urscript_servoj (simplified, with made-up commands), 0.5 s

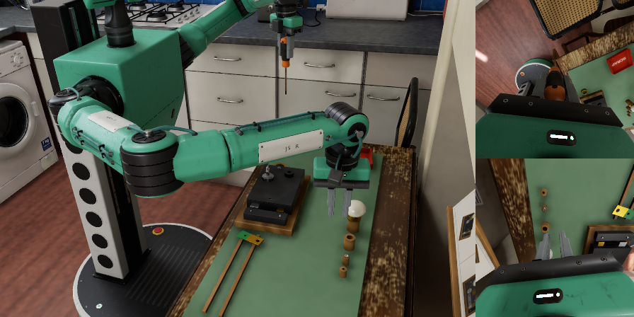R joints 98 35 -97 78 97 -89 -59, 698 -228 875, 1 1 -100, -98 -19 -1, 19. L joints 129 73 -101 121 113 -106 104, 422 367 1022, 1 -1 -100, 81 -59 1, 31. Torso joints 478. Base. Camera 785 -1013 1469, -32 80 -51, 94 35 -5
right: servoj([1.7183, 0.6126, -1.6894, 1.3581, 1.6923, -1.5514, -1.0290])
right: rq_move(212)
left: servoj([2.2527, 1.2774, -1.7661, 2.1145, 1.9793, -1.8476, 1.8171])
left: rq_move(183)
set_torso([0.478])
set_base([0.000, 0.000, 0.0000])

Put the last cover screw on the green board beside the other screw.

right: servoj([1.7473, 0.5701, -1.6935, 1.6209, 1.7151, -1.5276, -0.5818])
left: rq_move(255)
set_base([0.000, 0.000, -0.0004])
